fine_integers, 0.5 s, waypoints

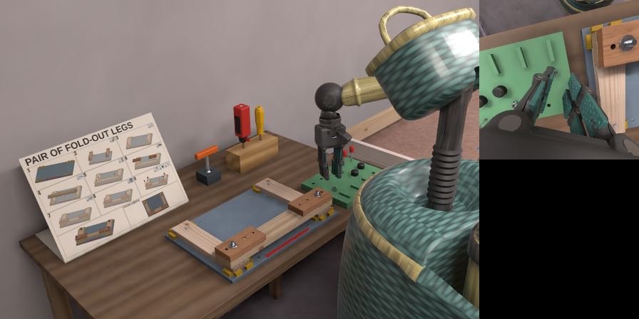R 649 -279 89, -10 4 -99, 30 95 1, 25. Camera -418 644 862, 77 -44 -46, -52 -85 -5
64871,-27919,8894,-4640,-30015,-371,2528

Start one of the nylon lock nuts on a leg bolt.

65597,-29102,6490,-2731,-31314,-18,2528
